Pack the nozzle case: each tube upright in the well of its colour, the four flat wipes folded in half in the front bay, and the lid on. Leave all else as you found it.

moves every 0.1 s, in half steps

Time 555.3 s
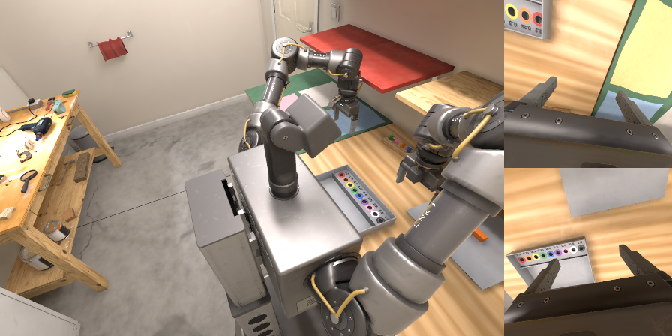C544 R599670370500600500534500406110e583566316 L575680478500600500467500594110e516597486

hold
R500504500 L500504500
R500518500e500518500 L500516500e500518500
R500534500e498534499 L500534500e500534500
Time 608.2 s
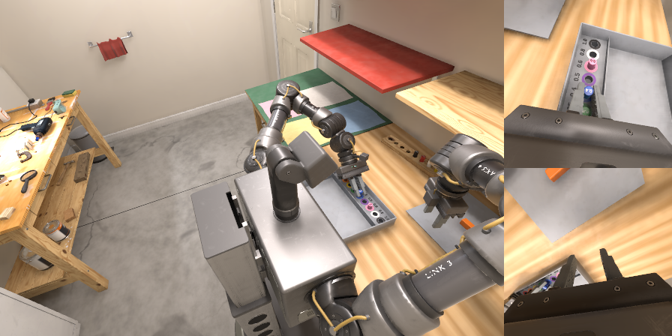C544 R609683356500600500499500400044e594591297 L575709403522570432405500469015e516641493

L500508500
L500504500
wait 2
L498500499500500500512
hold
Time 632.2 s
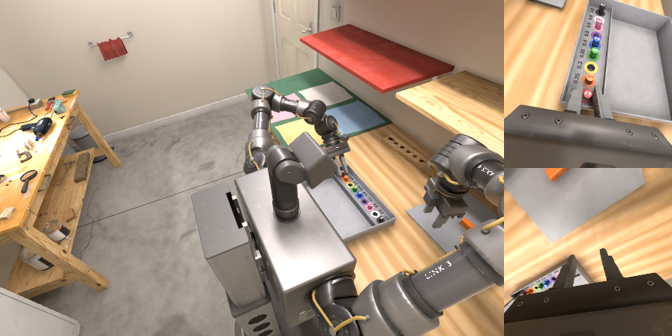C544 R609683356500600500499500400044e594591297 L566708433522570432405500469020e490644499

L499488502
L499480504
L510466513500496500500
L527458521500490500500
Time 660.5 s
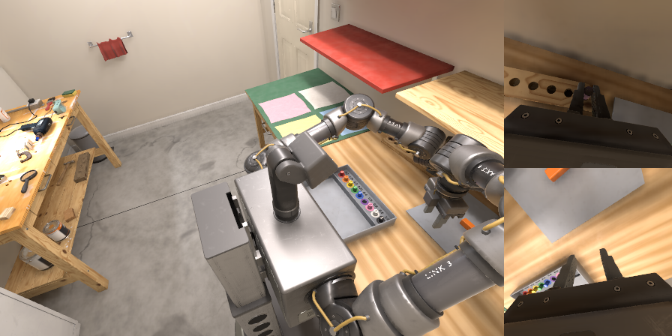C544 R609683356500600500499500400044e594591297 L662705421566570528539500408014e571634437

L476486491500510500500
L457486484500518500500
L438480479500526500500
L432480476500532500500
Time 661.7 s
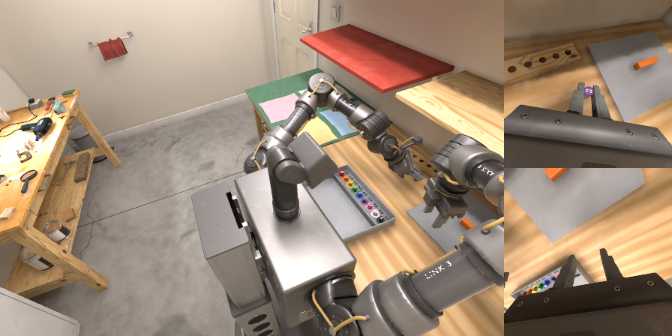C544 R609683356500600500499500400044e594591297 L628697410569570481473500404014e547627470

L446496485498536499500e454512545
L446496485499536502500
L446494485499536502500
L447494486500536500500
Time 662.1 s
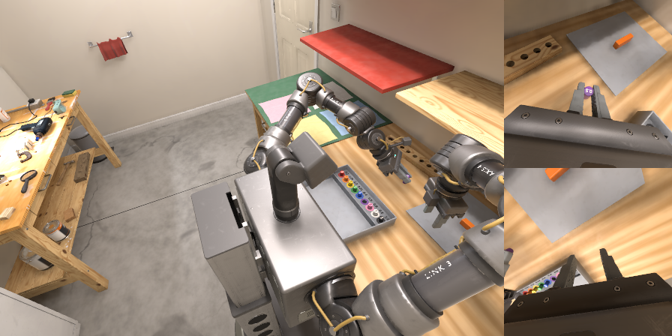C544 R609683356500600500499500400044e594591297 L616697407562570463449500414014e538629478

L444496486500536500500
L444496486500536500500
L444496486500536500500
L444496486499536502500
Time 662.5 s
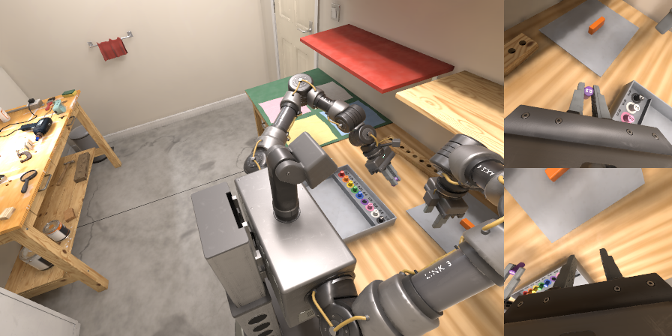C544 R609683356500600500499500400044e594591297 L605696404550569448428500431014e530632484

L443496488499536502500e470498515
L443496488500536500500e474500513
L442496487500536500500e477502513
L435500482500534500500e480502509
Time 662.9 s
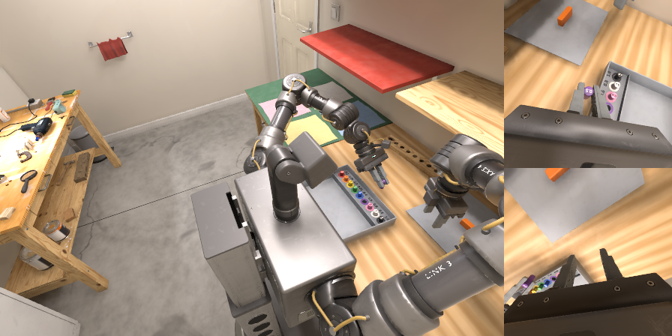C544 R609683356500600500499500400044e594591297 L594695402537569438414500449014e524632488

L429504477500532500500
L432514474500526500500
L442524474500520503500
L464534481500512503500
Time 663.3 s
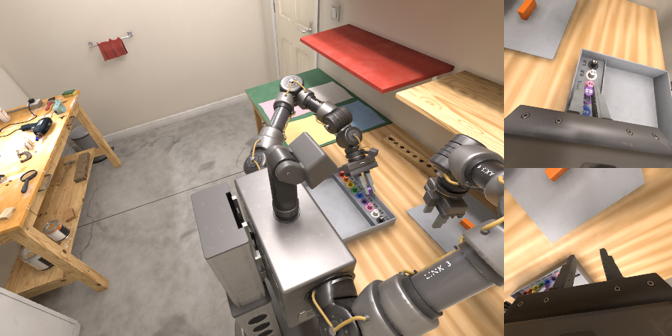C544 R609683356500600500499500400044e594591297 L579699396523570432405500468014e521634489

L486538492500506500500
L497534498
L499522502
L499512502
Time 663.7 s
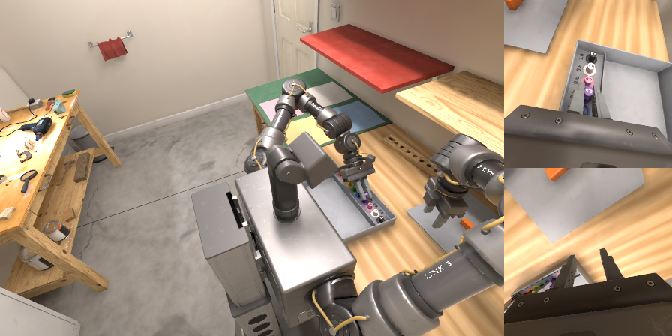C544 R609683356500600500499500400044e594591297 L578705396522569431405500469014e523638490

L500504500
hold
hold
L500500500
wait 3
L500502500
L500506500
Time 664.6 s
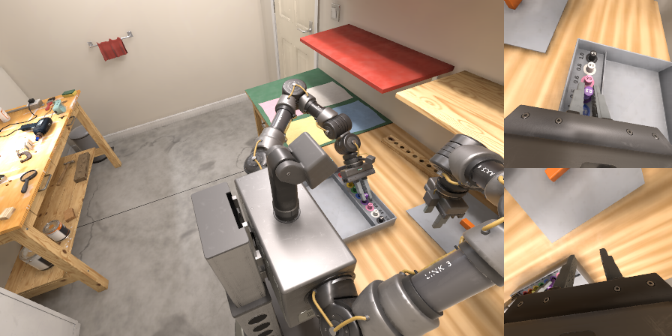C544 R609683356500600500499500400044e594591297 L578705396522569432405500469014e523639490

L500508500
L500508500
L500510500
L500510500
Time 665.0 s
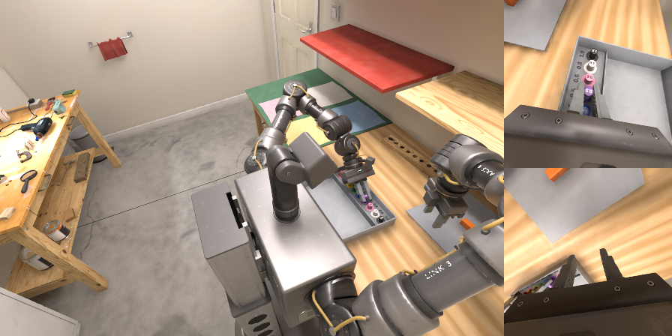C544 R609683356500600500499500400044e594591297 L578707396522570432405500469014e523640490

L500508500e503498500
L500508500
L500508500
L498508499
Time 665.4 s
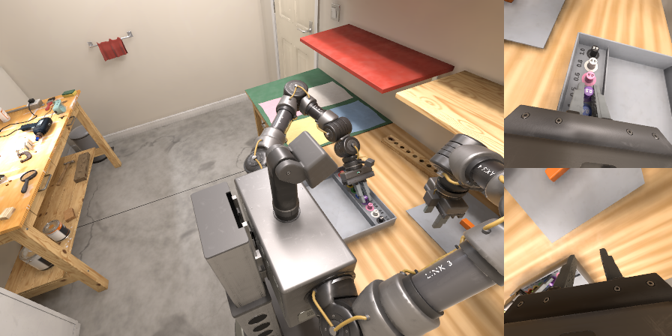C544 R609683356500600500499500400044e594591297 L578709396522569432405500469014e524641490

hold
hold
hold
L500500500500500500513
hold
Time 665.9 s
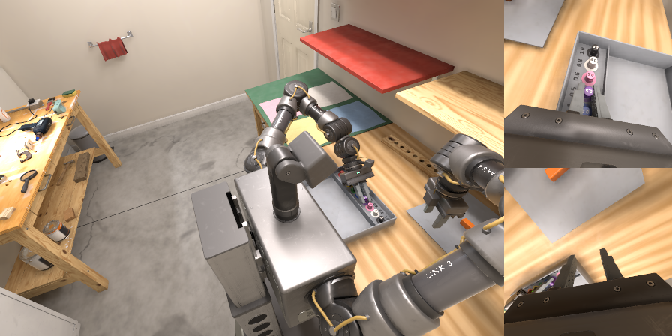C544 R609683356500600500499500400044e594591297 L578710396522569432405500469015e524641490

hold
hold
hold
hold
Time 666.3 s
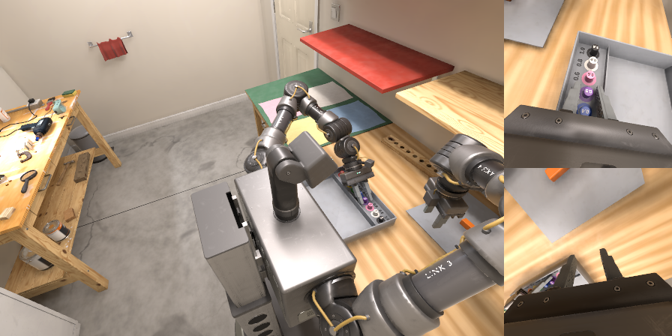C544 R609683356500600500499500400044e594591297 L578710396522569432405500469027e524641490

hold
R500494500 L500494500
R500480500e498482499 L500480500e500480500
R500466500e500466500 L500466500e501464498
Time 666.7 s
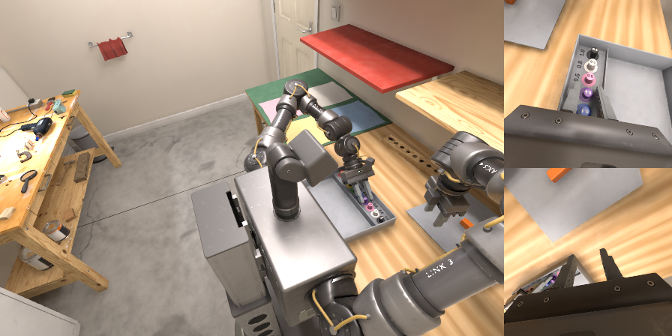C544 R609680356500600500499500400044e594589297 L578707396522569431405500469027e524639490

R498454499e498456499 L498454499e501454498
R498448499e496454499 L498448499e498452499
R500448500e496454499 L500448500e497452500
R500456500e500456500 L500456500e500458500
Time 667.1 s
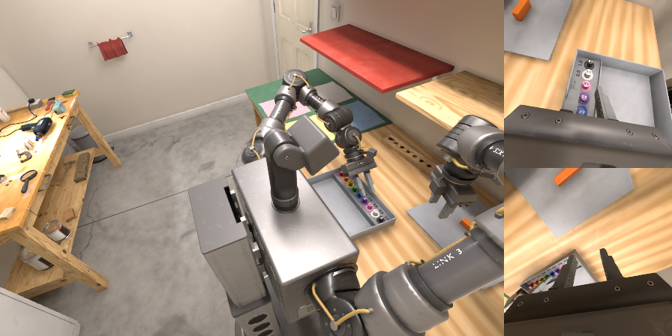C544 R609670356500600500499500400044e593580296 L578696396522569432405500469027e524629489

R500458500e500458500 L500458500e500458500
R500460500e500460500 L500460500e500460500
R500460500e500460500 L500460500e500460500
R500460500e502460501 L500462500e503460500
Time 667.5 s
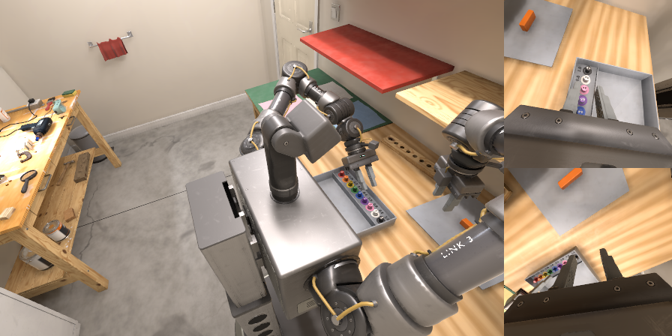C544 R609661356500600500499500400044e593571296 L578687396522569432405500469027e524620490

R500462500e502460501 L500462500e503460500
R500468500e504462501 L500468500e503464500
R498484499e506476502 L500482500e503478500
hold
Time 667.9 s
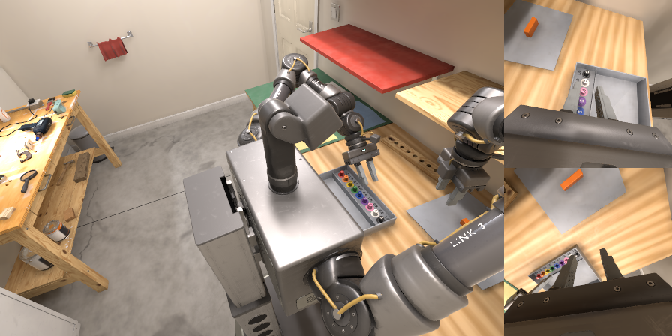C544 R609656356500600500499500400044e594563297 L578682396522570432405500469027e524613489

hold
hold
hold
R500498500
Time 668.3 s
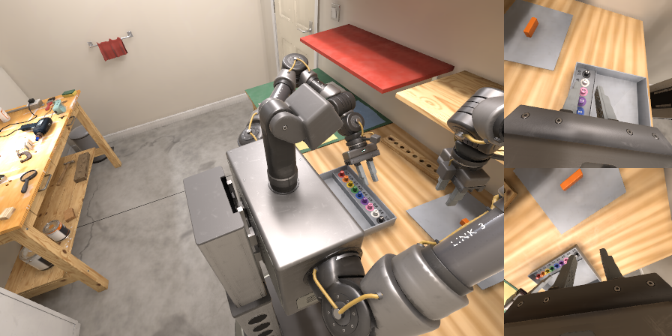C544 R609656356500600500499500400044e594563297 L578682396522569432405500469027e524613490

B495500500
B483500500
L497498498 B468500500
B455500499
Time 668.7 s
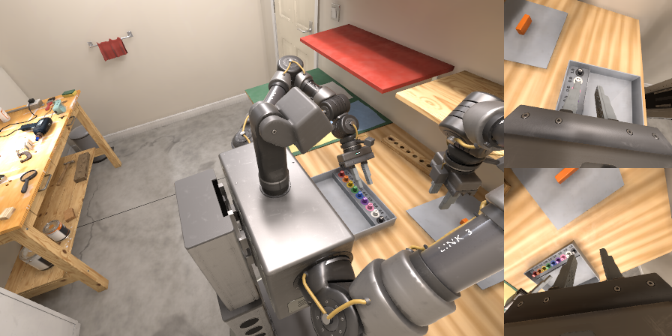C544 R601656354499600500499500400044e587563295 L570683393522569431405499469027e518613487

B448500499
B447500499
B453500499
B464500499
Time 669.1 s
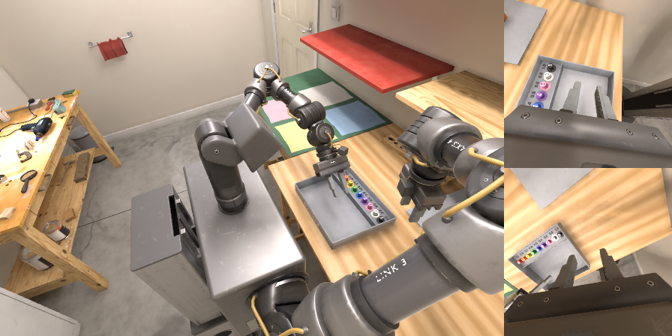C544 R580655345500600500499500400044e567563287 L548682385522569432405500469027e498613480

B480500500
B494500502
B500500506
B501500513
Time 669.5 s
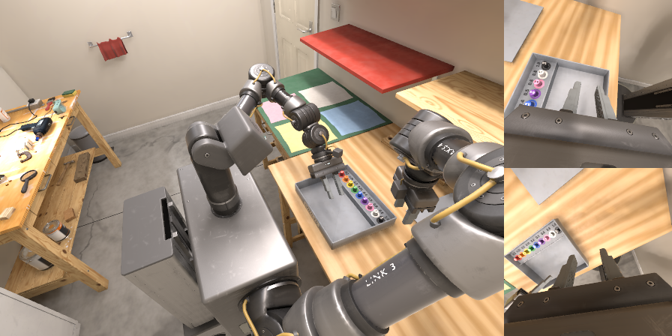C544 R577656345500600500500500400044e562563286 L546682385523569432405500469027e492613478

B500500521
B500500529
L496498502 B500500535
R500500503 B500500540
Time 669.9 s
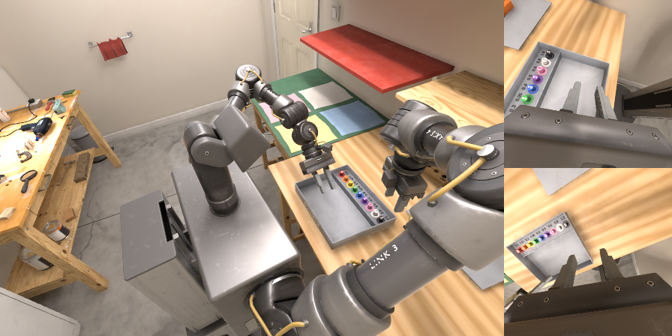C544 R575655356500600500509500400044e565563294 L540682393529569434408500460027e480613481

B500500546
B500500553
B500500558
B500500562
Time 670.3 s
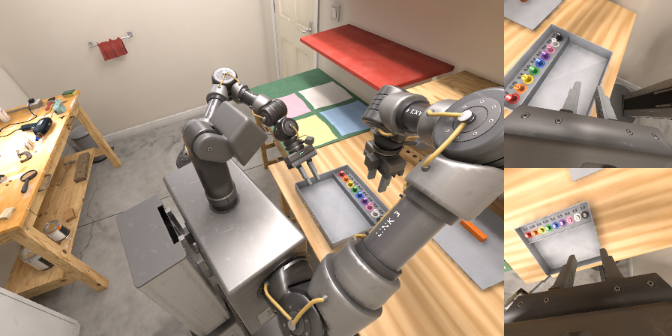C544 R570656373500600500523500403044e569563311 L530682404538569439415500448027e456613482

L497500500 B500500567
R500500500 B500500571
B500500574
B500500578
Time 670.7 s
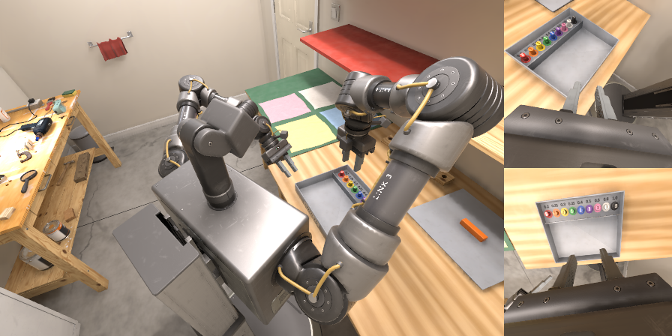C544 R555656398500600500545500411044e569563335 L509682419551569449430500429027e423613478

B500500582
B500500582
B500500583
B500500584
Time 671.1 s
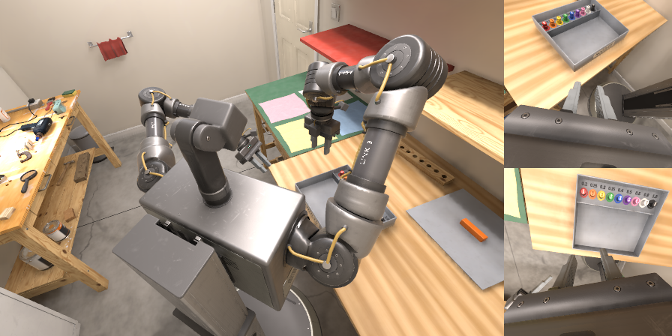C544 R535656420500600500566500425044e564563362 L485682429562569464450500414027e387613465

B500500585
B500500585
B500500585
B500500583
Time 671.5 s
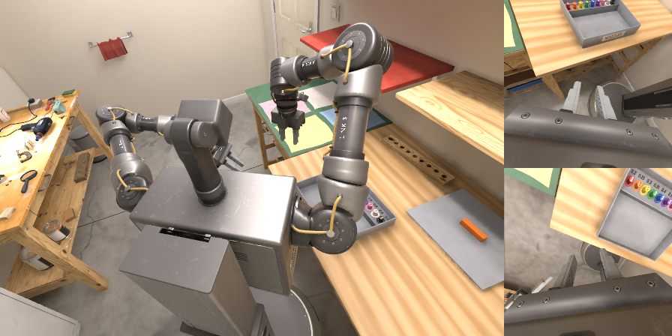C544 R508656436500600500583500444044e551563388 L458682432569569480473500404027e354613442

B500500581
B500500577
B500500573
B500500571
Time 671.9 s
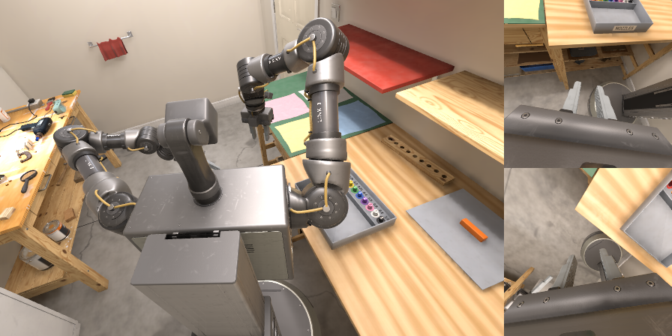C544 R482656445500600500593500464044e535563408 L434682429572569497496500400027e330613415

B500500567
B500500562
B500500557
B500500551
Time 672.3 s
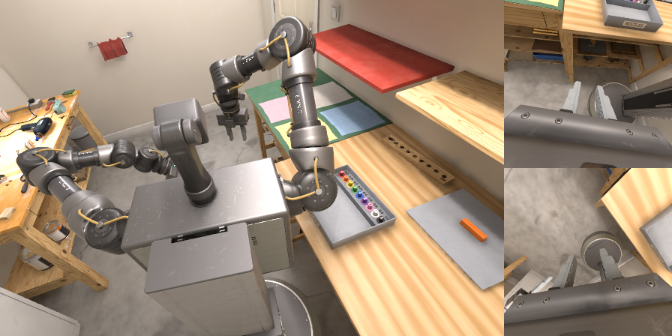C544 R460656447500600500598500482044e518563421 L416682423571569510514500401027e315613389

B500500545
B500500539
B500500533
L502500501 B500500526
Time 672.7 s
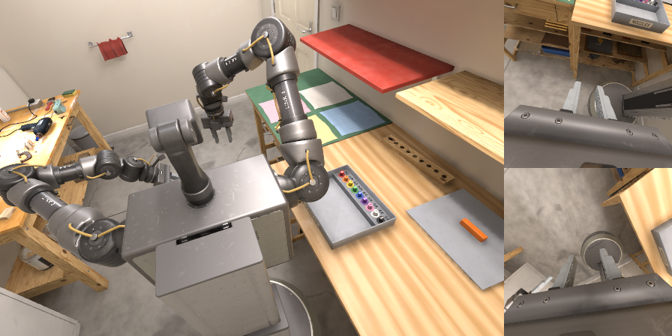C544 R447656447500600500600500493044e506563427 L405682418570569518525500403027e309613371

R503500500 B500500519
B500500512
R504500501 L504498501
hold
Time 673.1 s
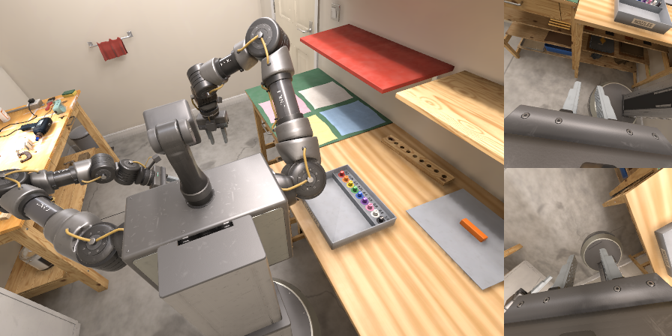C544 R443656446500600500600500496044e502563429 L403682416569569520528500404027e307613366

hold
hold
hold
hold
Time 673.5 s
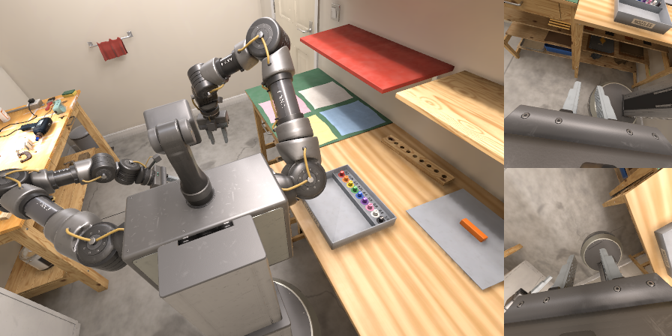C544 R444656446500600500600500496044e502563429 L403682416569569520528500404027e307613366

B505500500
B515500500
B528500500
B539500500
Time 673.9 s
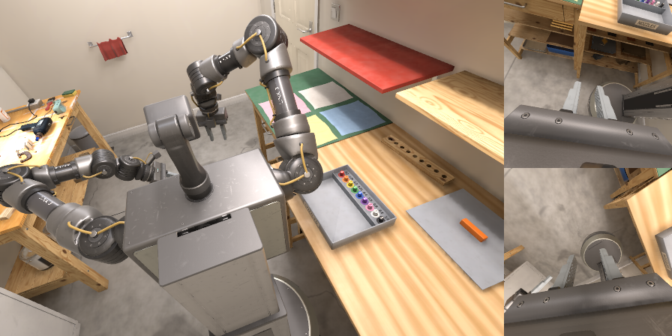C544 R441655453500600500600500496044e501563435 L401682424569569520528500404027e306613372

B548500501
B556500501
B561500500
B564500500
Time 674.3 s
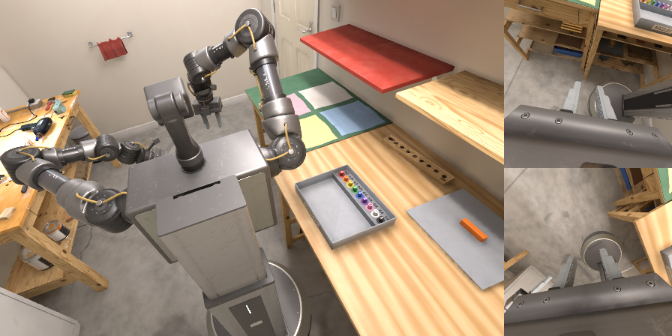C544 R434656477500600500600500496044e493563457 L393682448569569520528500404027e298613394

B566500500
B565500500
B563500500
B556500500
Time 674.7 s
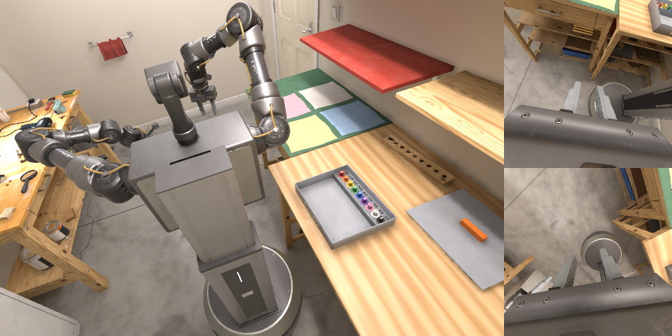C544 R426656501500600500600500496044e485563484 L385682471569569520528500404027e290613421

B548500500
B540500500
B529500500
B518500500
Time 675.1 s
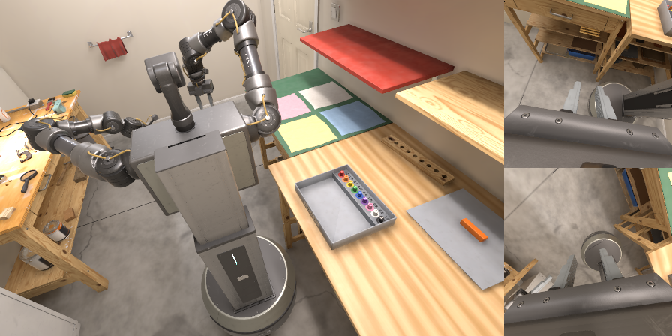C544 R421656518500600499600500496044e480563501 L380682488569569520528500404027e285613437

hold
hold
B500500500
B502500500
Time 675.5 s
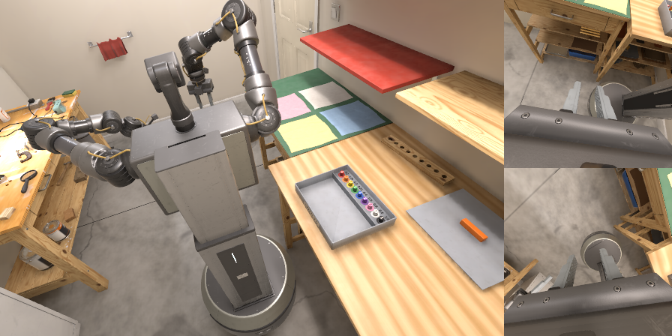C544 R420655519500600500600500496044e479563503 L380682489569569520528500404027e284613439

B504500500
B505500500
B505500500
B506500500
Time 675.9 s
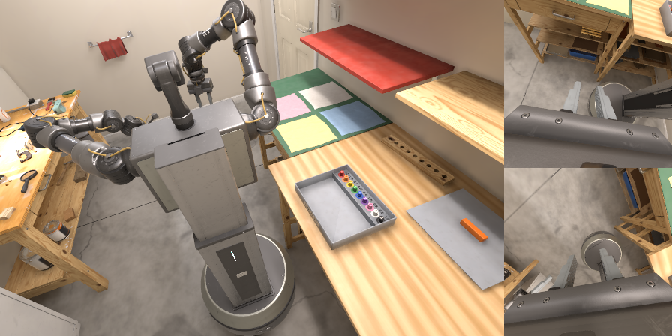C544 R419656522500600500600500496044e478563504 L379682492569569520528500404027e284613441

B507500500
B507500500
B508500500
B509500500
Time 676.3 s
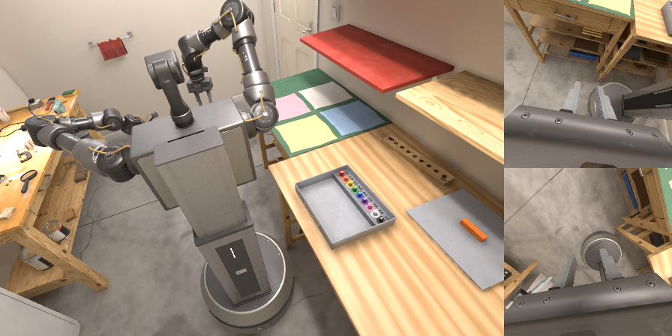C544 R418656525500600500600500496044e478563507 L378682495569569520528500404027e283613444

B509500500
B510500500
B510500500
B510500500
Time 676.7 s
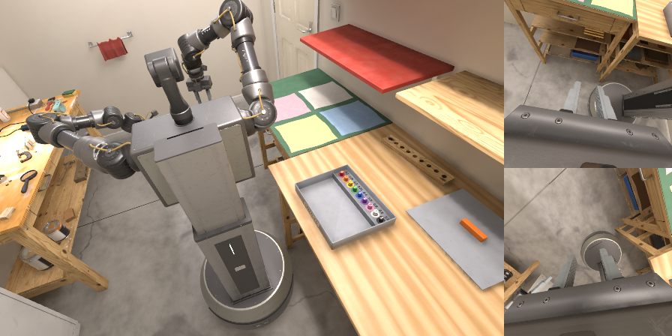C544 R417656529500600500600500496044e476563511 L377682499569569520528500404027e281613448

B511500500
B511500500
B511500500
B511500500
